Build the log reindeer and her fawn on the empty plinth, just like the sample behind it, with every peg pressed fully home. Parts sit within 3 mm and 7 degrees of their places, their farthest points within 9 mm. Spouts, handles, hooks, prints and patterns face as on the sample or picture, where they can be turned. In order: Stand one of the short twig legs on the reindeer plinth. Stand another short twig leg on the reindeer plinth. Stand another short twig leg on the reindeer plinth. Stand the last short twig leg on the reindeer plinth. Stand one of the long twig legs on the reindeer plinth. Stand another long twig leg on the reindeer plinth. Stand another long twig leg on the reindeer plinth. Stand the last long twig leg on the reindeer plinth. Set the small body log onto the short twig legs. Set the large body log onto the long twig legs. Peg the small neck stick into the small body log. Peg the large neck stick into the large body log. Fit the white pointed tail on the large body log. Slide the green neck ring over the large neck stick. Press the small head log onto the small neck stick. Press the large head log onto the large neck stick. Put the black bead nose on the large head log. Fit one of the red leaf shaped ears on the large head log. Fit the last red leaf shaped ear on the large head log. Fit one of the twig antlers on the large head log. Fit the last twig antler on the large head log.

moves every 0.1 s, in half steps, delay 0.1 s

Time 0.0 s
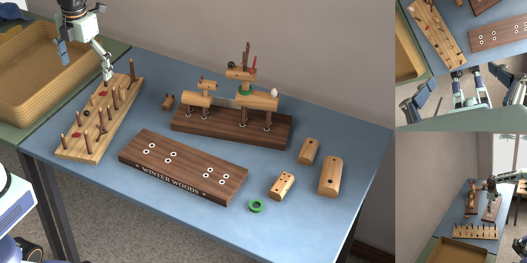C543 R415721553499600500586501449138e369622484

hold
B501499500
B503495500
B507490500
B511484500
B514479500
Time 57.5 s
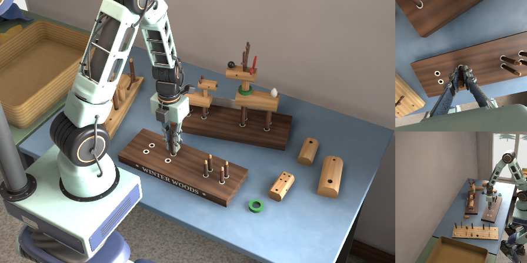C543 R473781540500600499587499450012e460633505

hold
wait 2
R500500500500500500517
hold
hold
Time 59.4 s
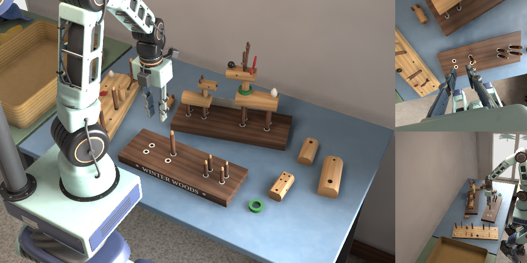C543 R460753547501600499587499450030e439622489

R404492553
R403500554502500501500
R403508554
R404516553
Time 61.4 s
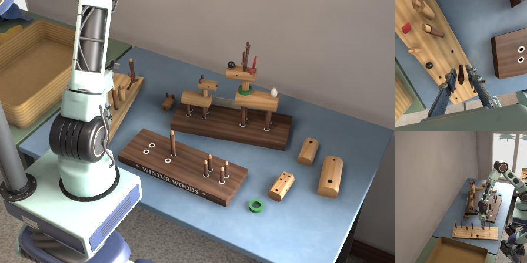C543 R416782571500600499586500450030e439639529

hold
R500500500500500500470
hold
hold
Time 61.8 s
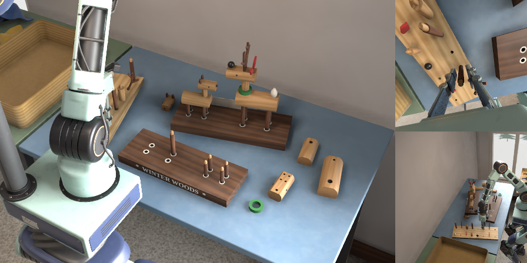C543 R416783571500600499586500450027e439640529

hold
hold
hold
hold
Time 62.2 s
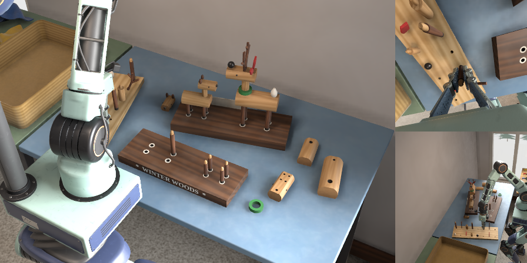C543 R416783571500600499586500450013e439640529

hold
R500476500
R504454498
R518442487
R538444474
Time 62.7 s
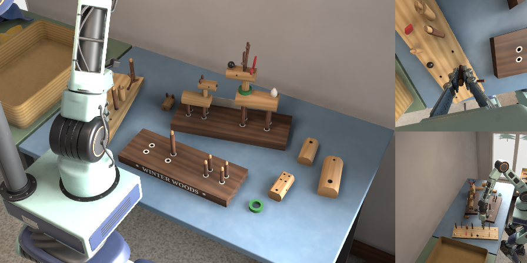C543 R416778571500600500586500450012e439637525

R559448460
R572456447
R580464442
R581470440
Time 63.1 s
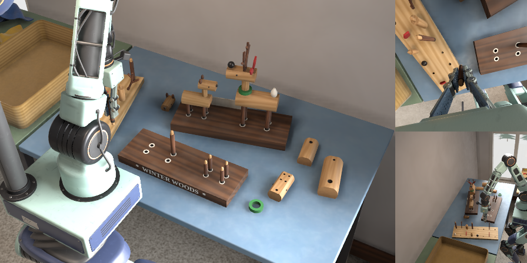C543 R427767563500600500586500450012e442629510

R584476440
R586482436
R586488436
R586494436
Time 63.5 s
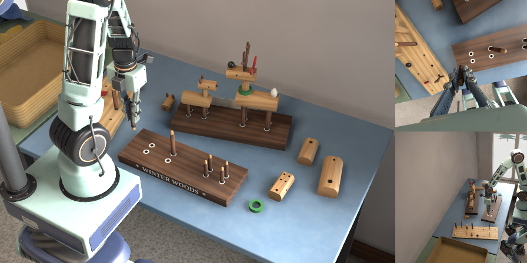C543 R446761550499600500586501449012e442624494

R585504438
R581518440
R561536456e548510502
R539552473e563518517
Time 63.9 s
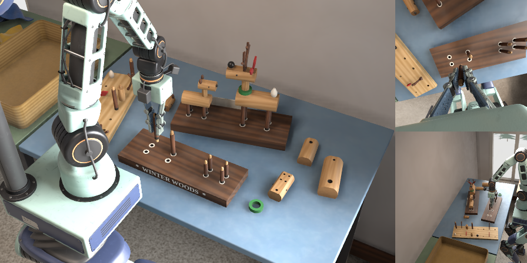C543 R464762537499600500586501449012e443623488

R519556489498498499500
R504550498
R497530501
hold
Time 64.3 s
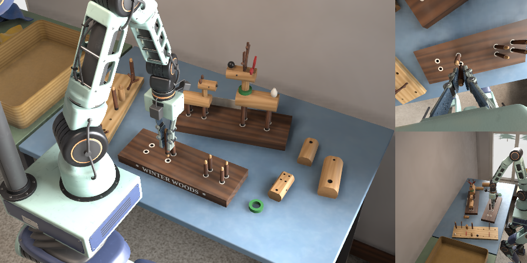C543 R469773533499600499587501450012e455627493

hold
hold
R502506501
R502512501
